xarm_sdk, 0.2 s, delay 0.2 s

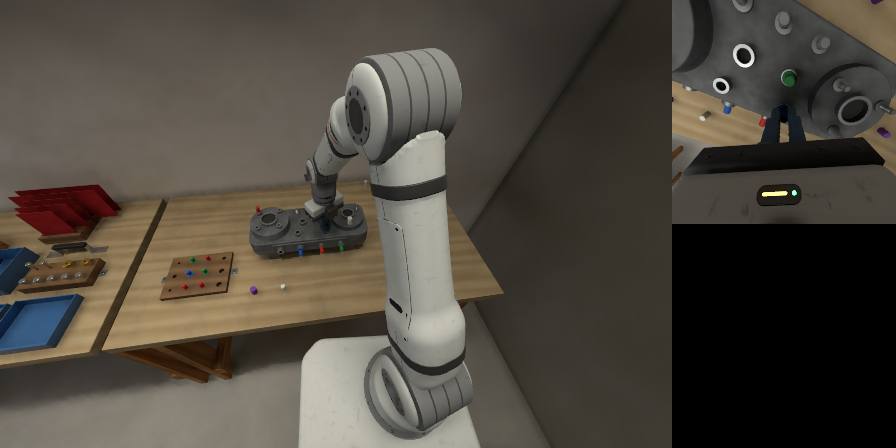R 505 154 129, 0 0 -100, 57 -82 0, 10. Base. Head -3 49. Camera 0 146 725, 65 -3 -76, -5 -100 0
arm.set_servo_cartesian([505.3, 154.1, 128.6, 180.0, 0.0, 34.8])
arm.set_gripper_position(81)
base.move(0.0, 0.0, 0.0)
head.move(-2.9, 49.4)

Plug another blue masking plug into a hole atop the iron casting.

arm.set_servo_cartesian([504.5, 154.2, 133.3, 180.0, 0.1, 34.8])
arm.set_gripper_position(197)
base.move(0.1, 0.0, 0.0)
